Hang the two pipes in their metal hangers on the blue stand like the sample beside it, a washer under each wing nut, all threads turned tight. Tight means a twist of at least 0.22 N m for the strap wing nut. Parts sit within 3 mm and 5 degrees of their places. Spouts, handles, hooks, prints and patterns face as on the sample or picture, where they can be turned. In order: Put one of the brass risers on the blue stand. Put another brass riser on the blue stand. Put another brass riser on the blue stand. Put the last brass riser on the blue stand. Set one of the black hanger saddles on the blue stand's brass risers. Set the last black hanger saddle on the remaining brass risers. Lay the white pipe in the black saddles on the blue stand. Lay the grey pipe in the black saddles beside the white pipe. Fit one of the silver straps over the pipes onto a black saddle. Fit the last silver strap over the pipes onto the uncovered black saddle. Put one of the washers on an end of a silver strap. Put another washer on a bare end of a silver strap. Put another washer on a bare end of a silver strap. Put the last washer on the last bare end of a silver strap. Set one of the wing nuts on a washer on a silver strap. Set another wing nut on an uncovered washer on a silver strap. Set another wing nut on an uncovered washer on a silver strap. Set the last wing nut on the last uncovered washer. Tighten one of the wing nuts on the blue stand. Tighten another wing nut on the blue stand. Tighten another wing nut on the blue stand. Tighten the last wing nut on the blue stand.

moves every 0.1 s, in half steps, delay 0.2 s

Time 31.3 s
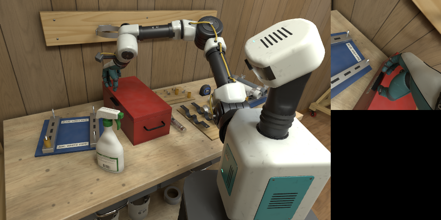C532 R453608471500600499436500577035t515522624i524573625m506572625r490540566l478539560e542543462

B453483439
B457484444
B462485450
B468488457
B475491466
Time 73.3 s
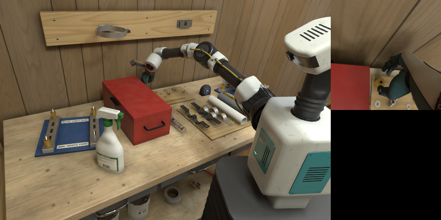C532 R477647552488599499488500599035t515522624i524572625m506572625r490540566l478539559e550572487

hold
hold
hold
R505514496501498498500
R507530497
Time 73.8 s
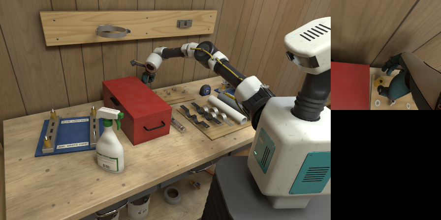C532 R477647551487599499489500599035t515522624i524572625m506572625r490540566l478539559e551571488

R507536497
R505528496
R503516495
hold
R505496496
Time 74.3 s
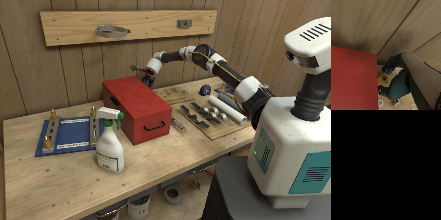C532 R477654552488599499488500599035t515522624i524572625m506572625r490540566l478539559e549574487

Rt500505500i500496500m500496500
hold
Rt500505500i500496500m500496500
Rt500504500i500496500m500496500
Rt500504500i500496500m500496500
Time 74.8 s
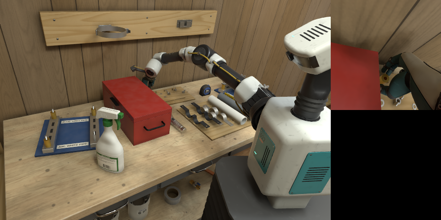C532 R477655552488599499488500599028t515526624i524569625m506569625r490540566l478539559e549575487

Rt500504500i500496500m500496500
Rt500504500i500496500m500496500
Rt500499500i500496500m500496500
Ri500496500m500496500
Ri500501500m500495500
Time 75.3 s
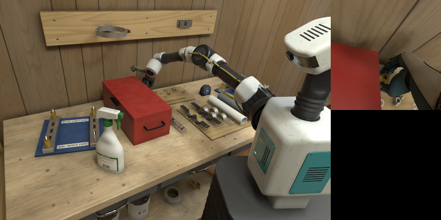C532 R477655552488599499488500599017t515531625i524563625m506563625r490540566l478539559e549575487

Rm500495500
Rt501505499i499498500m500499499
Rt501512497i499494499m500497498r500500498l501500498
Rm500498498r500500497
Rt500511497i499495498m500496498r500500497l501501497
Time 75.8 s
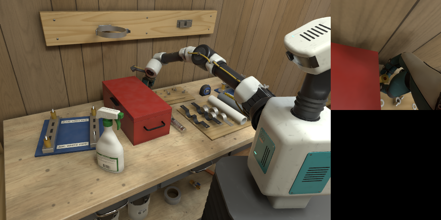C532 R477655552488599499488500599016t515529624i524561625m506559625r490540566l478539559e549575487

Rt501512497i499494498m500495498r500500497
Rt501514496i499493497m499494497r500500497l501501498
Ri499493498r500500497l500500498
Ri499492498m499493497r500500497l500500498
Rt502514496l500500498
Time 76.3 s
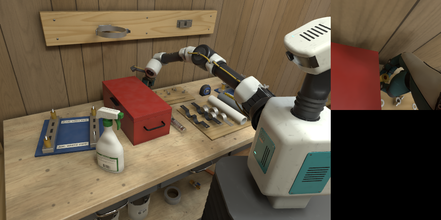C532 R477655552488599499488500599013t515531624i524561625m506559625r490540561l479540555e549575487

Rm500494498r500501497l500501498
hold
R505494496
Ri498492497r500501499l500501499
hold
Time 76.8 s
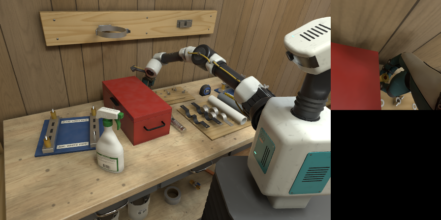C532 R477655552488599499488500599013t515531624i525560625m506558625r490541557l478541552e549575487

R505494496
Rr500501499
hold
R505484496
R505464496
R510442488499508502500
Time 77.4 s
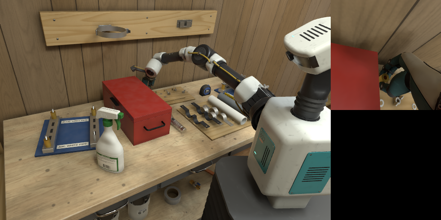C532 R477655552488599499488500599013t515531624i524560625m506558625r490542556l478542551e549575487

R520422477497522505500
R533414464495542508500t501516495i498491497r499501500
R544416454494556510500t502518494i498490497m500493497
R552424445490566512500t502520493i498489496m500492496
R554432442487572513500
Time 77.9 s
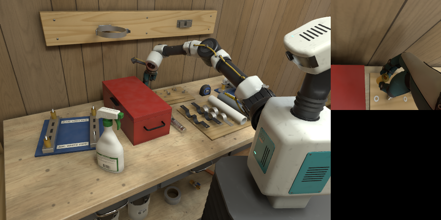C532 R480642549485599499501501600013t515531624i524560625m506558625r490543556l478542551e555567489

R553438439485574512500
R551438435485574512500
R548436429485574512500
R543430418485574512500
R536424407484576511500
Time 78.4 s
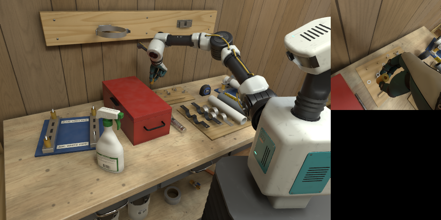C532 R491626535474596501554514583012t515532624i525560625m506558625r489543556l478542551e565560490

R525420395485576509500
R515418388486574507500
R505416382486574507500
R501416380486572507500
R498416377485572509500
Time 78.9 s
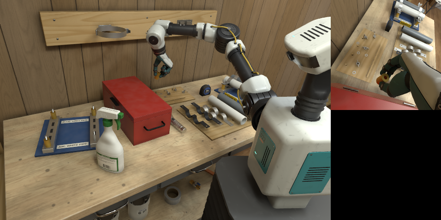C532 R498609514467594509590528534012t515532624i525560625m506558625r489543556l478542551e567551486

R498420382486568510500
R497426391486564510500
R497438408489554510500i497488495
R498452432491540506500
R499470457495524504500
